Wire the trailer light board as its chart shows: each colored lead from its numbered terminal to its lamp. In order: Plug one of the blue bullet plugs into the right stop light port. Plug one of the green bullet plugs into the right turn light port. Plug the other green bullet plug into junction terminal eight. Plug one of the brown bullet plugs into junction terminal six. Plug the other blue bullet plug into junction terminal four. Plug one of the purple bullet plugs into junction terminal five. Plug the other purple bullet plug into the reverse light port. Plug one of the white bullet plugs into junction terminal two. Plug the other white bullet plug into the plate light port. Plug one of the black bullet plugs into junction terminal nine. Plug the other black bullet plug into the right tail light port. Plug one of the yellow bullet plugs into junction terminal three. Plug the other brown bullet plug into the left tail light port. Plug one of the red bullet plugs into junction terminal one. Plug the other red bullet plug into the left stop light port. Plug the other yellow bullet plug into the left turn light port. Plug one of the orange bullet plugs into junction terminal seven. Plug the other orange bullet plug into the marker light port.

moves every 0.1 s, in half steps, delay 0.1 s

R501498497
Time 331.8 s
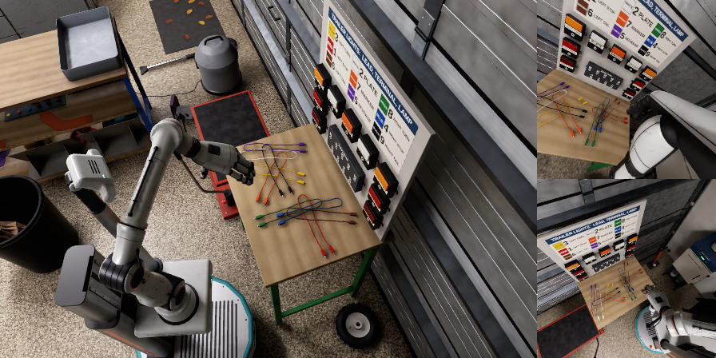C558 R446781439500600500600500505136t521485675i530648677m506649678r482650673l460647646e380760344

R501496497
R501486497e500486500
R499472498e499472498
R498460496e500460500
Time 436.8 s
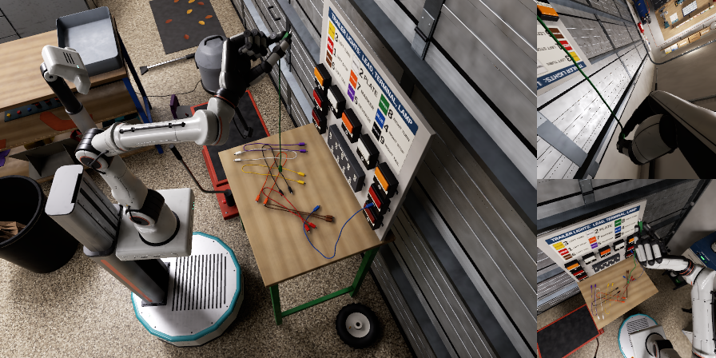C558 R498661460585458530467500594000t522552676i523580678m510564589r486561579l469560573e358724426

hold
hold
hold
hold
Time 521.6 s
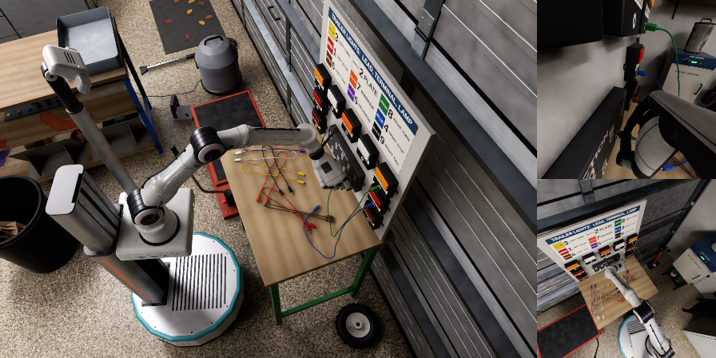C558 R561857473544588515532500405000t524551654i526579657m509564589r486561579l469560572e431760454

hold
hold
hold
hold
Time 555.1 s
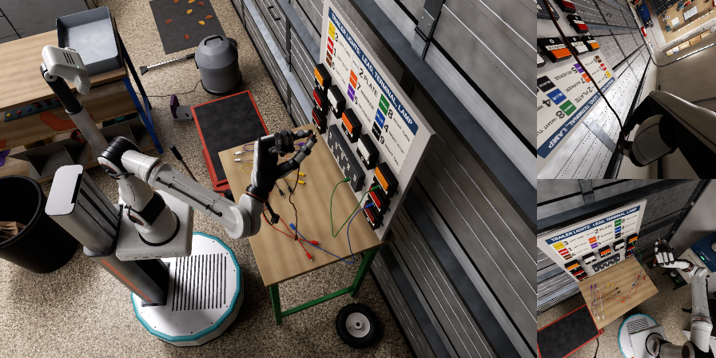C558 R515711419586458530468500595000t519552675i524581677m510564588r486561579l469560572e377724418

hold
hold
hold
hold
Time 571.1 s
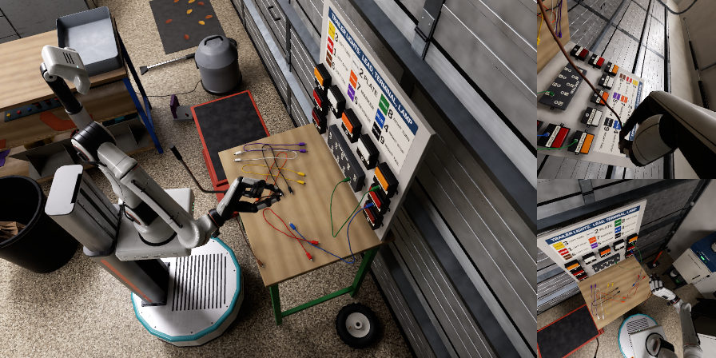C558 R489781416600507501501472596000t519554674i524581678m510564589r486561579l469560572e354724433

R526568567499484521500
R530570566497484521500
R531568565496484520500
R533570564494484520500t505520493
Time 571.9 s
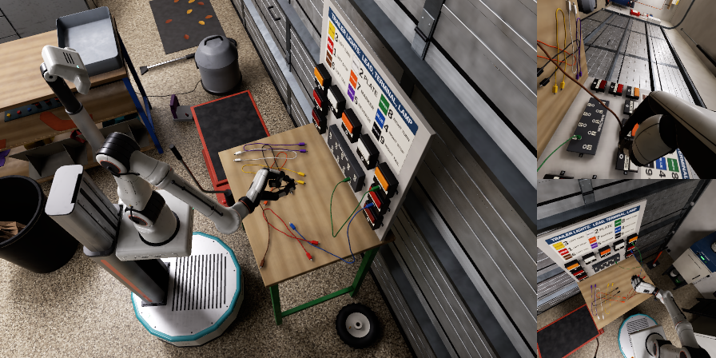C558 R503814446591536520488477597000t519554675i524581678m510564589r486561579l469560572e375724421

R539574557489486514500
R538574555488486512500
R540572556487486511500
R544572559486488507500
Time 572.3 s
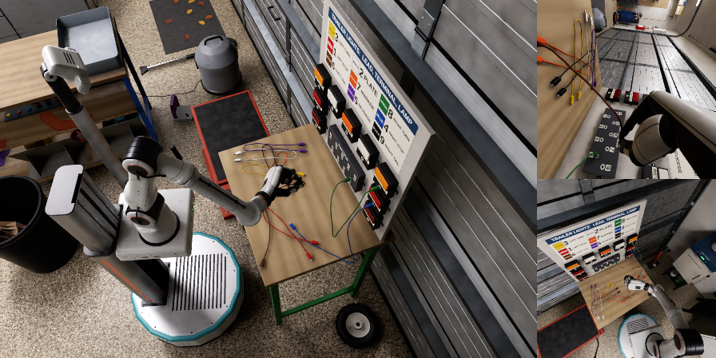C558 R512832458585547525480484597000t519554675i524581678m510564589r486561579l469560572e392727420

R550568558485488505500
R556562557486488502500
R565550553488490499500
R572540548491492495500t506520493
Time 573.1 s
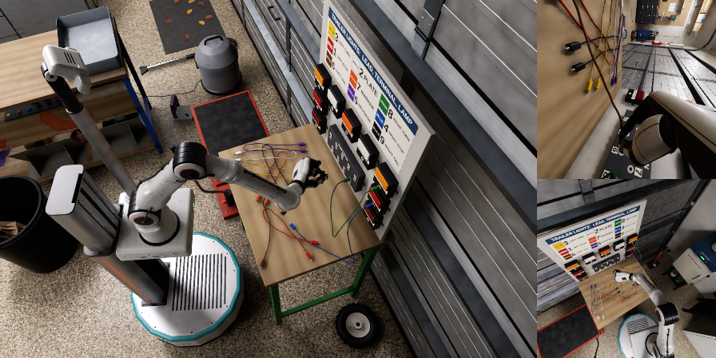C558 R539853480582550528467499595000t520554675i525581678m510564589r486561579l469560572e423744427

R547498515
R537498511501500497500
R520496506
hold
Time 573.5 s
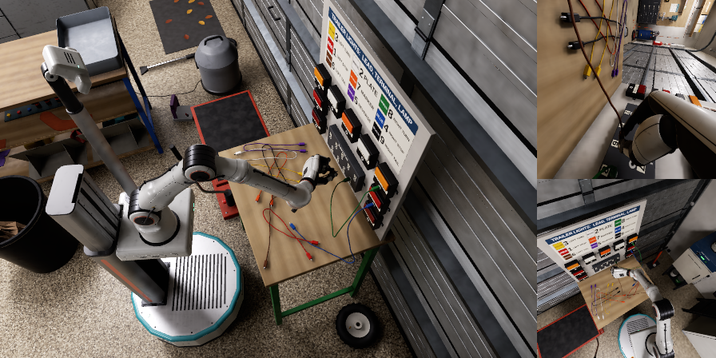C558 R549853483582549529467500594000t520554675i525581678m510564589r486561579l469560572e429750428

Rt505518494i501481493
Rt505511497i500489496m500500499
Rt505507498i500492497
R506498504500504500500t504508498
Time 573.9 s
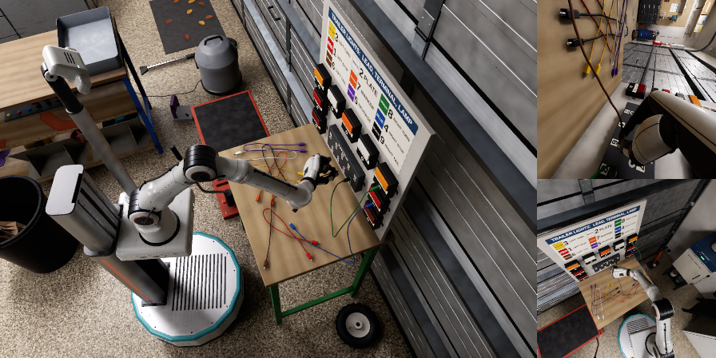C558 R549853483583548529467500594000t521553675i523581678m510564589r486561579l469560572e430751428

R513496509500508500500
R518494514499510498500t501509497
R518494514499512498500
R516496510502510499500t501512497i501489497m499500501
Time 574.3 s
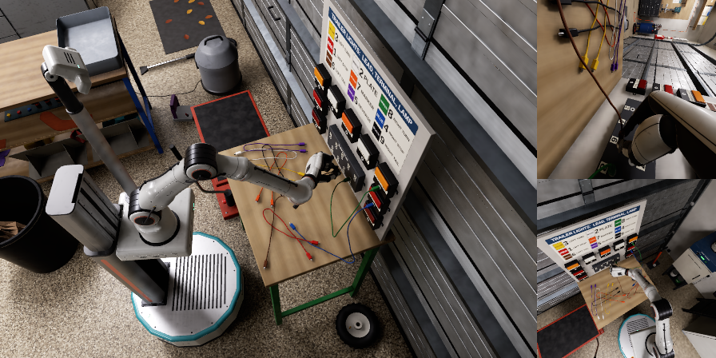C558 R553853485584548524472500596000t522552675i523582678m510564588r486561579l469560572e430751430

R512496507502506499500t501514496i502487496
R509496505t501512496i502488496
R506496504500502500500t501508498i501491497
R507496501t501509497i501489496
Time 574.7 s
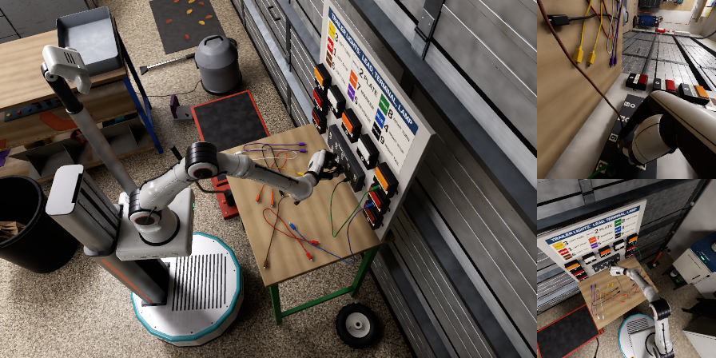C558 R555853487585548521476500597000t521553675i523582678m509564589r486561579l469560572e431752432

R509496500t501511496i502487495
Rt502514495i503485495
R506498499t502517494i503483494
Rt501519493i503480493
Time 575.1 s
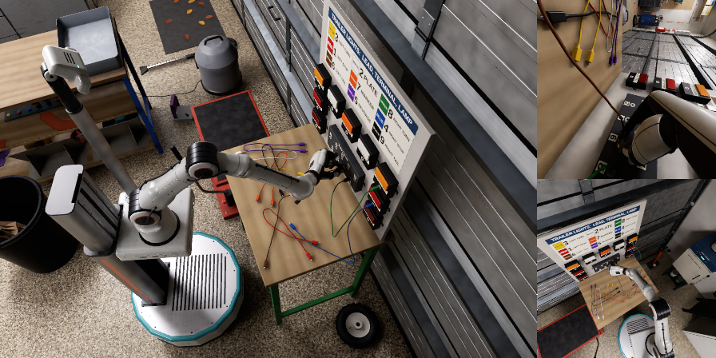C558 R556852488585548521477500597000t521553675i523582678m509564589r486561579l469560572e431752432

Rt501521493i503478492
hold
hold
R487500491
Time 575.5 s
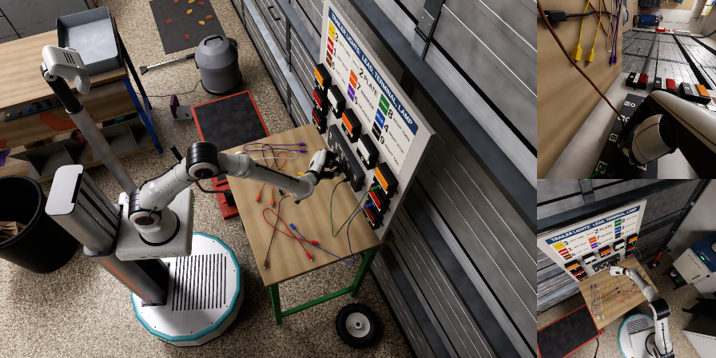C558 R556853488585548521477500597000t521554675i523582678m509564589r486561579l469560572e431752432

R470508488499500498500
R457532490499496498500
R454556498500494500500t503517494i504480493
R462574505501492502500t503519493i504478492
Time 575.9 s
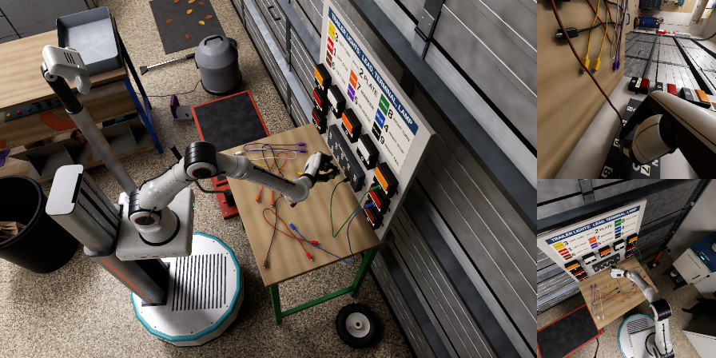C558 R550857486585548522475500597000t520554675i523582678m509564589r486561579l469560572e430751432

R472580511499490503500t502512496i503485495m500500499
R486574518498490501500t501506498i500491497
R498562519500492500500
R501554515t502509497i501489496
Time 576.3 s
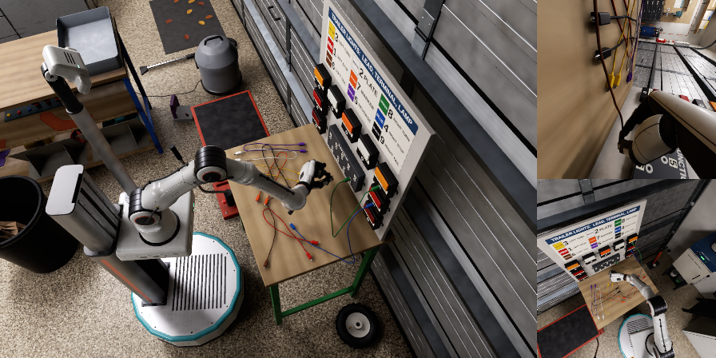C558 R546874490583549527469501595000t520553675i523582678m509564588r486561579l469560572e436758433

R500546509501498502500t502512496i502487495m500500501
R500534504t502515495i503485494
R500522500t502517494i503483494
R497510499t501510497i501489497m500500499
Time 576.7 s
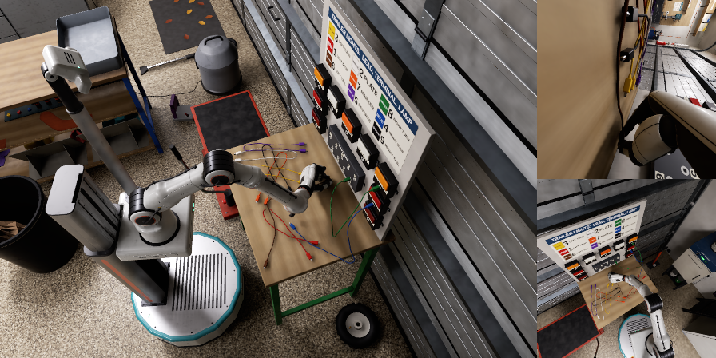C558 R546884492582550528467500594000t520553675i523581677m509564589r486561579l469560572e441766434

Rt501508498i500492498
Ri501491497
Rm500500501
Rt501506498i501493498m500500501
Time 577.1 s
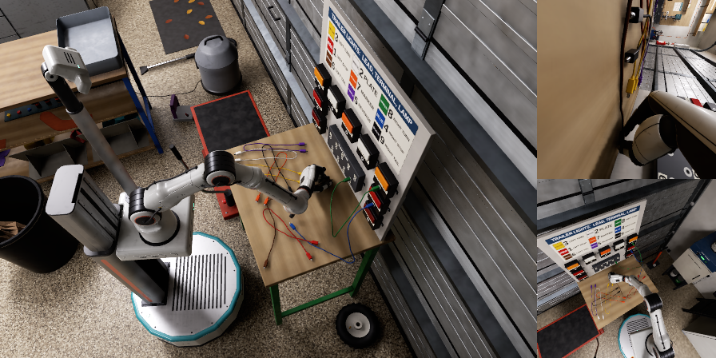C558 R546885492582550528467500594000t519552676i523581678m509564588r486561579l469560572e442767434

Rt500502499i500498499m500500501
Rt500499500i499501500m500500499
Rt500499500i500501500
Rt500498500i499502500
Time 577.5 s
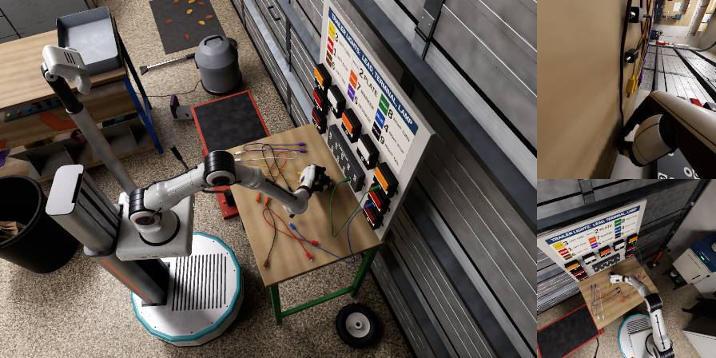C558 R546885492582550528467500594001t519551676i522583678m509564589r486561579l469560572e442767434

Rt500498500i499503500
Rt500497500i499504500
Rt501498500m500499503r500499502l500499502
Rt501498500m500500504
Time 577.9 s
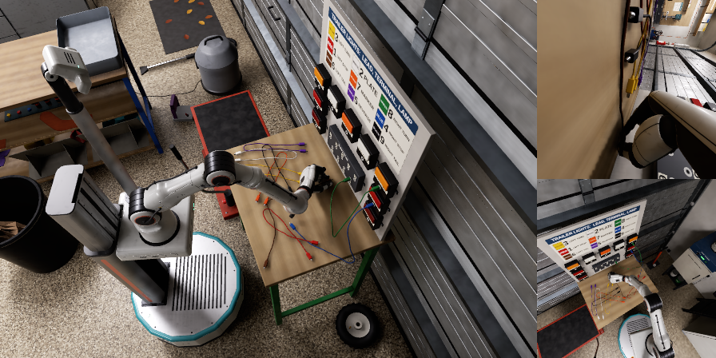C558 R546885492582550528467500594005t519548676i522586678m509564588r486561579l469560572e442767434

Rm500500505r500499502l500499502
Rt501498501m500500506r500496505l502496504
Rm500496507r500497509l502497505
Rt501499501m500497507r500500507l501498508
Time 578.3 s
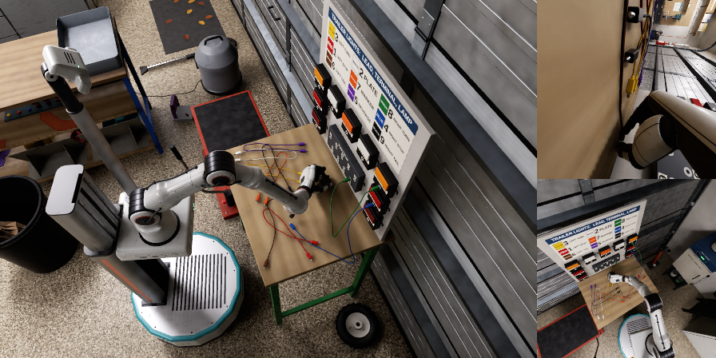C558 R546885492582550528467500594008t520546676i522588678m509563594r486558583l469556575e442767434

R494496496m500500504r500500504l501500506
R488496494t501500500m500501504r500500503l501500505
R486498494r500499504
R486502494m499500503l500500502
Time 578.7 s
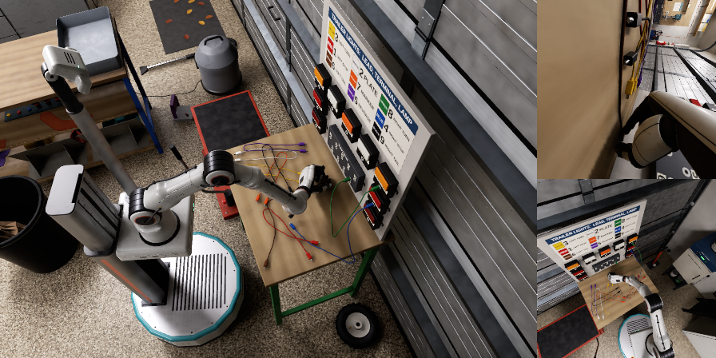C558 R545885491582550528467500594007t521546677i522588678m510561601r486557590l470555583e442767434

R491500495m499500503r500500503
Rm499500503
Rm500501503
Ri501500500m499501502l501500500
R497498499t500503500i501497500
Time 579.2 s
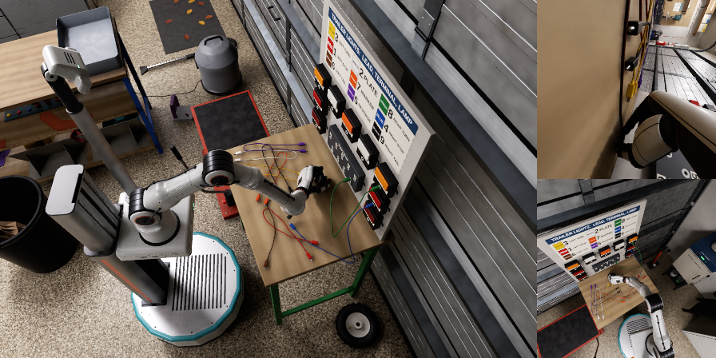C558 R543885491582550528467500594007t521546677i522588678m509561605r486557594l470555584e441766434

R493498499t500505500i501495500
R490500498
Rt500504500i501494500
R496500497t500504500i501494500
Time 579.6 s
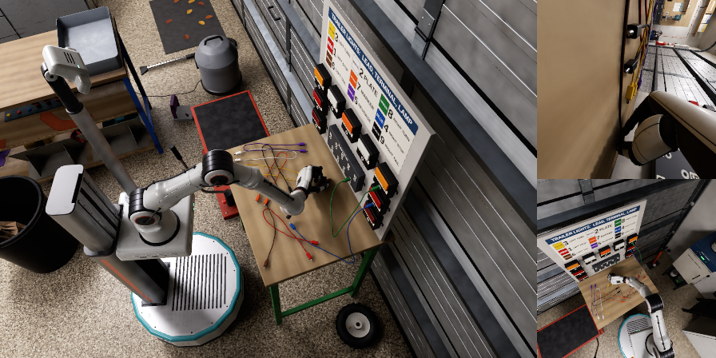C558 R542885491582549529467500594001t521550677i523584679m508562606r486557594l470555584e441766434

Rt500504500i501493500
Rt501503499i501494498
Rt502511496i502487495m501500496r500500497l500501497
Rt502519493i503479491r500500496l501500496
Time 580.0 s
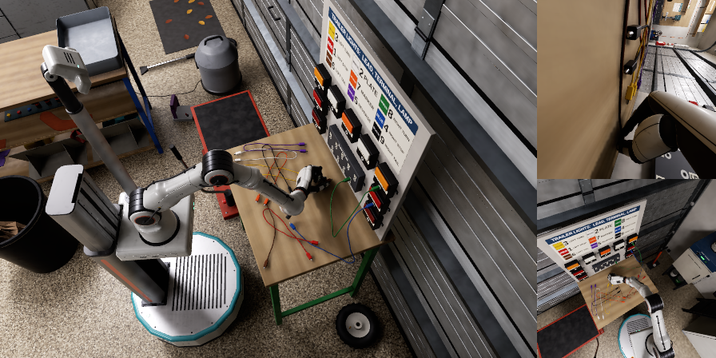C558 R542885491582549529467500594000t521551677i523582679m508562606r486557594l470555584e441765434

Rt502521492i503478491m501500495r500500496
Rm500500495r500500496l501501496
R499496498r500500496l501501496
R496484497m500500496r500500496
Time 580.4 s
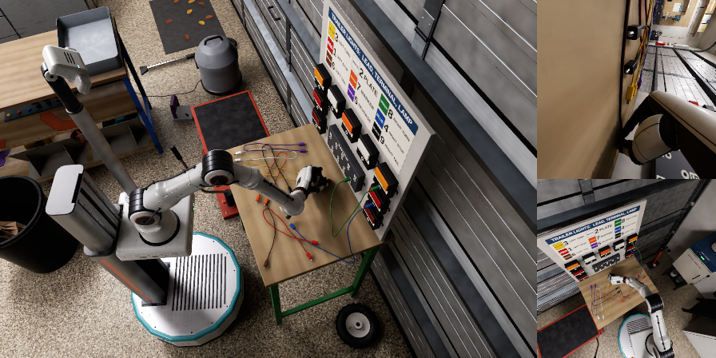C558 R542885491582549529467500594000t521553676i523581678m509562599r486557589l470556579e441766434

R496468495t502517495i503482494m500500496r500501496l500501497
R493450490t501511497i502488496m500500496r499501496l500501497
R492438484500498500500t501508498i501490497m500500496r499501496l500501497
R493426477499496498500t501510497i502489496m500500496r499501496l500501497
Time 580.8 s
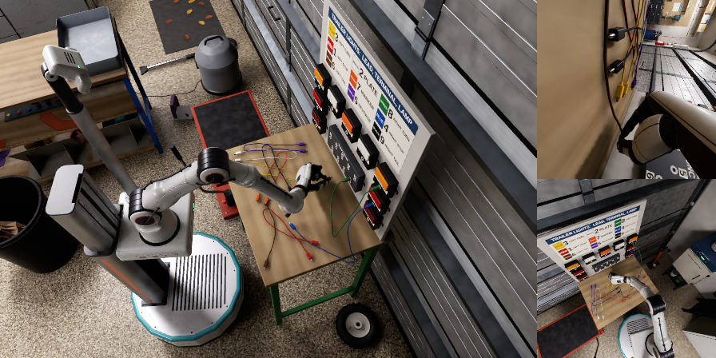C558 R541877490582549529467500594000t521552676i523581678m509563595r486558584l470558575e438761433

R495420471t501512496i502487495m500500496
R498422472500498500500t502515496i503485495m500501496r500502498l500501498
R502430477500498500500t502517494i503483494l500501499
R515444484500498500500t502519493i503481493r500502499
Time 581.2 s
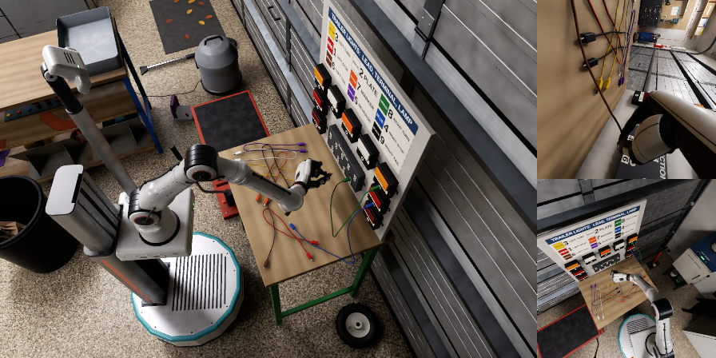C558 R541861484582549530465501594000t521552676i523581678m509563590r486559580l469559572e430751429

R526456494500498500500t502520493i503478492r499502499
R530474503
R528484507t502514496i503484495
R516494506t502511497i502487496
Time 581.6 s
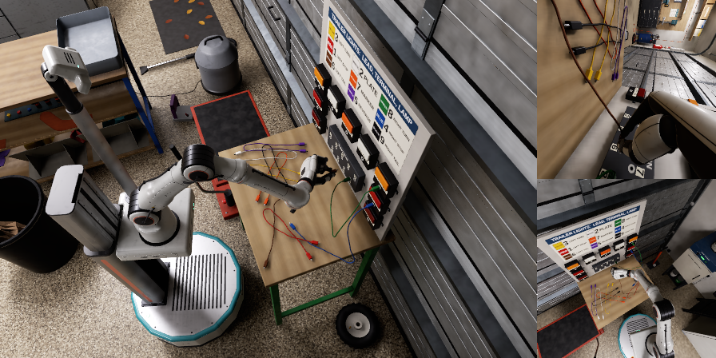C558 R546853484581549531464501593000t521553676i523581678m509564589r485561579l469560572e429749428

Rt502509498i502490497
hold
hold
hold
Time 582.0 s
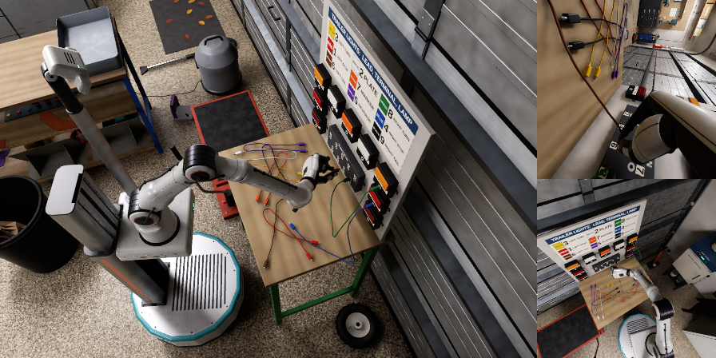C558 R548853484582549531464501593000t521552677i523581679m509564589r485561579l469560572e430750428

R503498501502500495500
R508498503505502491500
R508500503506502490500
R508500503505502491500
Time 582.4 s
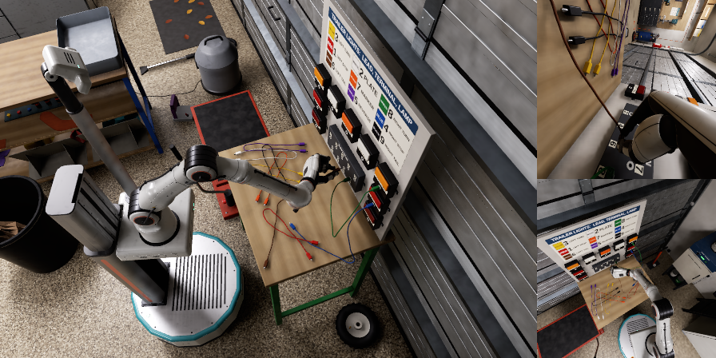C558 R549853485584545531465500594000t521552677i523581679m509564589r485561579l469560572e430751429

R507500501
R508496503501500497500
R505496502
R504498500
